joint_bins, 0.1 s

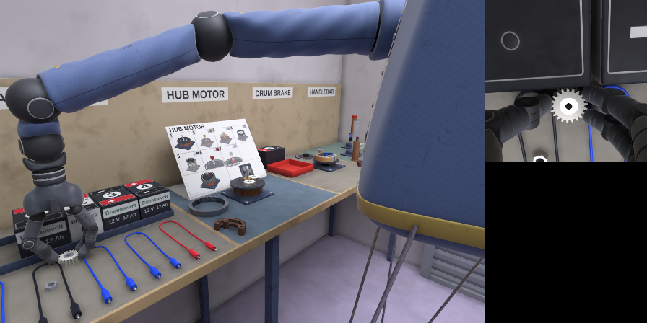R joints 94 -21 -119 58 -66 18 -78, 762 361 25, 0 -1 -100, -34 -94 1, 35, tips 0 -28 176, 15 28 178, -15 32 177. Torso joints 715. Base. Camera 89 565 386, 56 -79 -25, -82 -58 -2

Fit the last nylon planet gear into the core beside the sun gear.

132 132 131 136 126 127 131 33 128 128 128 128 128 128 128 128 128 128 128 128 128
